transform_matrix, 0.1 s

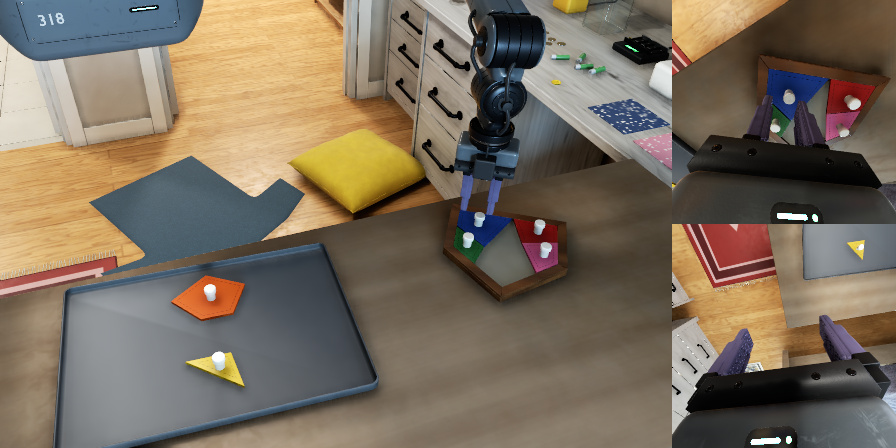R 589 -253 440, 0 0 -100, 0 100 0, 94. L 365 536 67, 1 0 -100, 58 81 1, 32. Base. Camera 1081 21 717, -73 26 -64, 33 94 1
right matrix: -1.000 0.000 0.000 0.589 0.000 1.000 0.001 -0.253 0.000 0.001 -1.000 0.440; gripper: 0.094
left matrix: -0.812 0.584 0.005 0.365 0.584 0.812 0.004 0.536 -0.002 0.006 -1.000 0.067; gripper: 0.032
base: 0.000 0.000 0.000

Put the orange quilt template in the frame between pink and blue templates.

right matrix: -1.000 0.000 0.000 0.589 0.000 1.000 0.000 -0.253 0.000 0.000 -1.000 0.440
left matrix: -0.812 0.584 0.003 0.367 0.584 0.812 0.004 0.500 0.000 0.005 -1.000 0.072
